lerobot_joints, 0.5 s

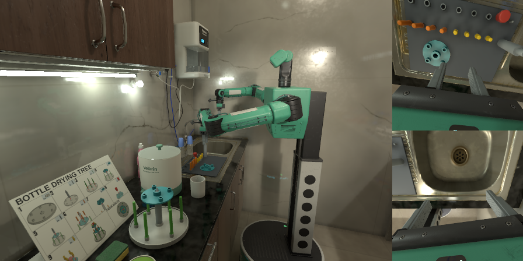R joints 125 79 -122 115 -83 89 -146, 477 -451 288, 0 0 -100, -1 -100 0, 110. L joints 78 12 -85 90 78 -93 67, 558 -46 172, 0 1 -100, -18 -98 -1, 45. Torso joints 756. Base. Camera 382 1402 609, 16 -96 -23, -99 -16 -2
{"right_j1.pos": 124.7, "right_j2.pos": 78.9, "right_j3.pos": -122.0, "right_j4.pos": 114.6, "right_j5.pos": -83.3, "right_j6.pos": 89.1, "right_j7.pos": -145.5, "right_grip.pos": 100, "left_j1.pos": 77.5, "left_j2.pos": 11.7, "left_j3.pos": -85.2, "left_j4.pos": 90.3, "left_j5.pos": 77.8, "left_j6.pos": -92.6, "left_j7.pos": 67.5, "left_grip.pos": 41, "t1.pos": 755.8, "forward.pos": 0.0, "left.pos": 0.0, "turn_left.pos": 0.0}

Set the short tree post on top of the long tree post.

{"right_j1.pos": 124.7, "right_j2.pos": 78.8, "right_j3.pos": -121.9, "right_j4.pos": 114.7, "right_j5.pos": -83.3, "right_j6.pos": 89.1, "right_j7.pos": -145.3, "right_grip.pos": 100, "left_j1.pos": 78.3, "left_j2.pos": -8.0, "left_j3.pos": -86.6, "left_j4.pos": 67.2, "left_j5.pos": 77.1, "left_j6.pos": -90.1, "left_j7.pos": 64.5, "left_grip.pos": 41, "t1.pos": 756.2, "forward.pos": 0.0, "left.pos": 0.0, "turn_left.pos": 0.0}
